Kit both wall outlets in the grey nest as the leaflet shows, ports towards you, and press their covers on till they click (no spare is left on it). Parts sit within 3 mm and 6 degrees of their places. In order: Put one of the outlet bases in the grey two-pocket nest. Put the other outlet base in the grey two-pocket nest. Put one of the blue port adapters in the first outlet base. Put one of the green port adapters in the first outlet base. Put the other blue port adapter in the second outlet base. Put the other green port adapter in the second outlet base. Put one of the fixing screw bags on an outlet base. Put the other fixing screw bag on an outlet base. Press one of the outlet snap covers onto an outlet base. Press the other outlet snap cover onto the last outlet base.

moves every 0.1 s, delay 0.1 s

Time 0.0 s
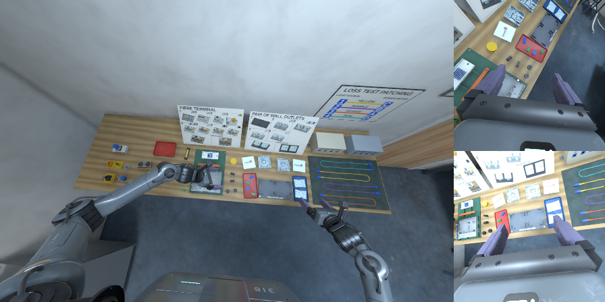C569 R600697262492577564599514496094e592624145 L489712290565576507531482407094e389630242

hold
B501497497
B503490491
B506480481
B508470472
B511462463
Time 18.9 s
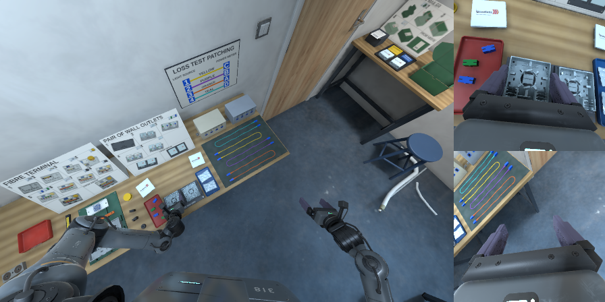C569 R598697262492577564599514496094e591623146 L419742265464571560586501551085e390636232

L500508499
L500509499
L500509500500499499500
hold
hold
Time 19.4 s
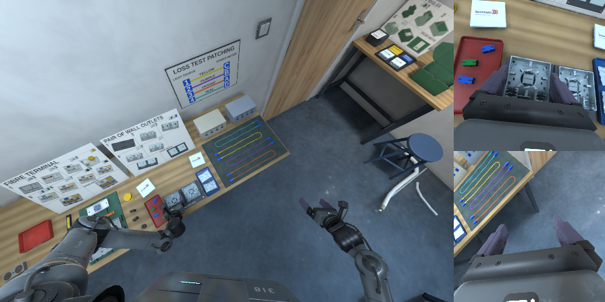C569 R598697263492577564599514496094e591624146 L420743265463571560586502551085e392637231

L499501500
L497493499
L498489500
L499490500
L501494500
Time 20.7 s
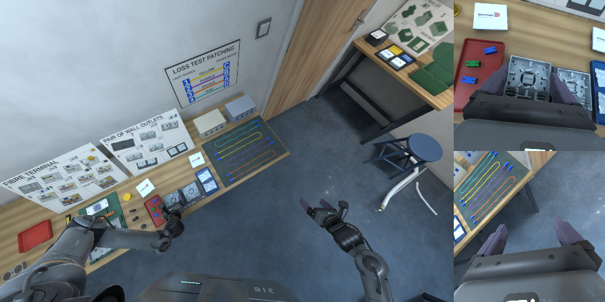C569 R599697262492577564599514496094e591623146 L419740265464571560586500551085e389635232

L502507500
L501507500
L500507500
L500506500
hold
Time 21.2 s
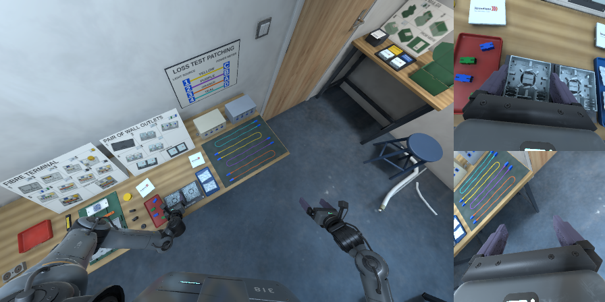C569 R599697262492577564599513496094e591623146 L420744265464571560586500551085e391637231

L500501500
hold
hold
L500500500500499500510
hold
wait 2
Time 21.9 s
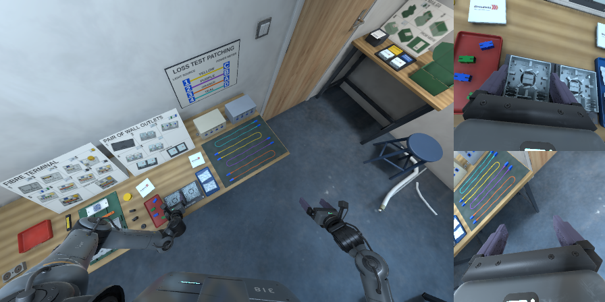C569 R599697262492577564599514496094e591623146 L420744265464571560585500552088e392637231

hold
hold
L500496500
L500489500
L491481500500497500460
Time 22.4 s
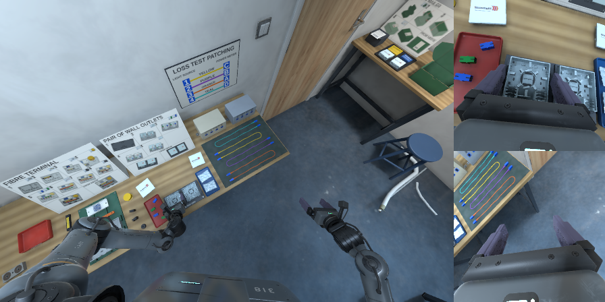C569 R599697262492577564599514496094e591623146 L420742265464571560585500552094e391636231

L475474500499489500460
L459477500499482500460
L447488501500478499500
L446500500500477499460
L452510500500479500462
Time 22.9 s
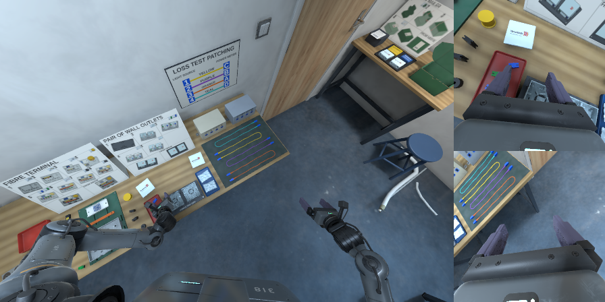C569 R598697262492577564599514496094e591623146 L398733265447572545564499577057e377627226

L466514500499483500500
L482513499499489499500
L494509499500495499500
hold
hold
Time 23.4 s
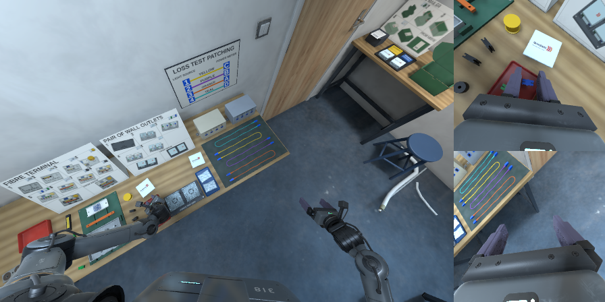C569 R599697262492577564599513496094e591623146 L388739265441573534549500587033e376628220

L500500501
hold
L500500500
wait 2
L501507500500501501500
L502514501500502501500
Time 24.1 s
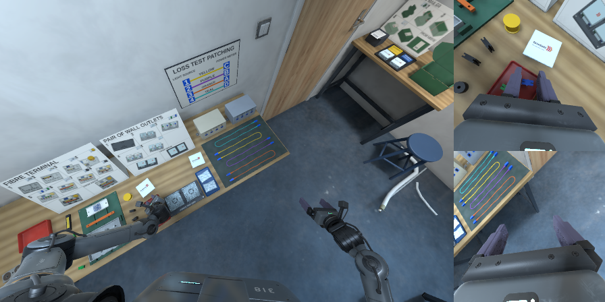C569 R599697262492577564599514496094e591623146 L388739265441573534550500587033e377629220

L503515501
L501511500
L499506499
L499502500
hold
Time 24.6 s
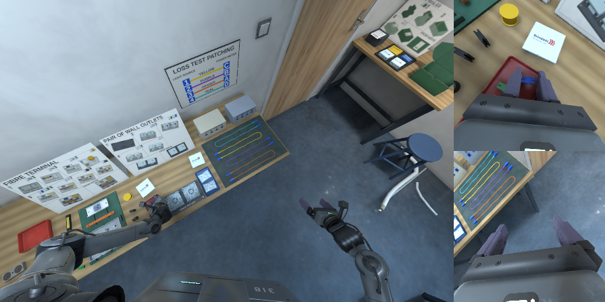C569 R599697262492577564599513496094e591623146 L388745265441572535551500586033e381632220

L501500500500500499482
hold
hold
hold
hold
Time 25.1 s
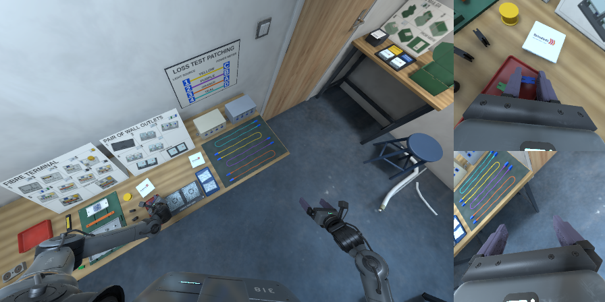C569 R599697262492577564599514496094e591623146 L389745265441573535551500586027e380632219

hold
hold
hold
L501492500
L505484501500503500500
L519481506499515500500
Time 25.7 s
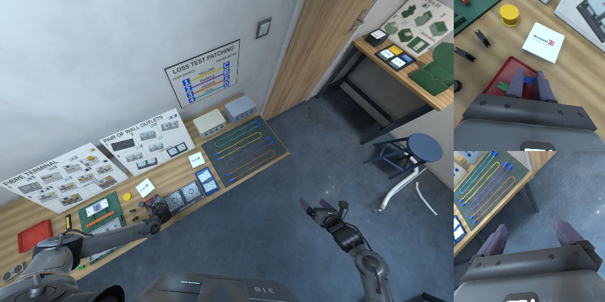C569 R599697262492577564599514496094e591623146 L390742265442573536553500585027e378630220

L535483508499527499500
L542488509498534498500
L544492508497538498500
L544495509497540498500
L545497508497541498500
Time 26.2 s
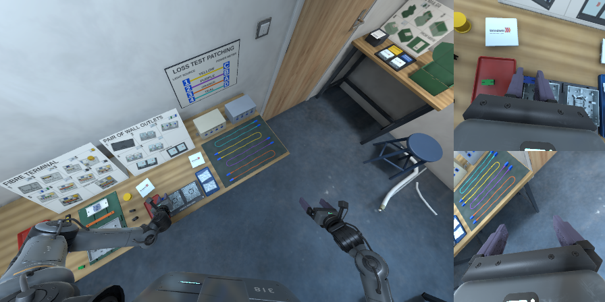C569 R599697262492577564599514496094e591623146 L411735270476576560593501537027e376624230

L546498508497541499500
L546499507497541499500
L547500507496541500500
L547502506496541501500e502488525
L547503505496540501500e507489529
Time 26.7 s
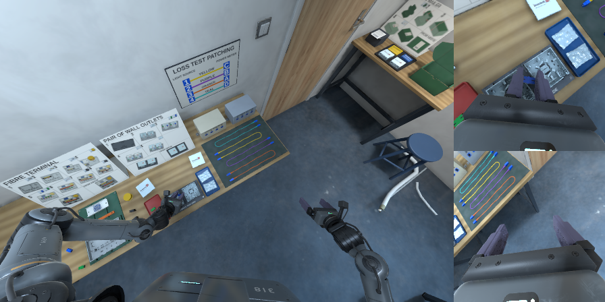C569 R598697262492577564599514496094e591623146 L436735274522580555592501462027e375618240

L545504505496540501500
L540507504496536502500
L533509503497531502500
L522508501498521501500
L509506500499511501500
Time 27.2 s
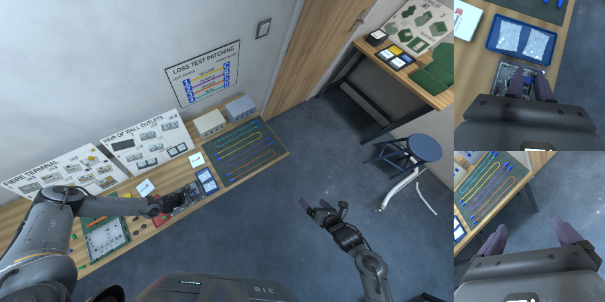C568 R600695266493577564599513495094e591621149 L457737279547583530554500416027e383615257

L502503500
L501501501500501500500
hold
hold
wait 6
L501501500
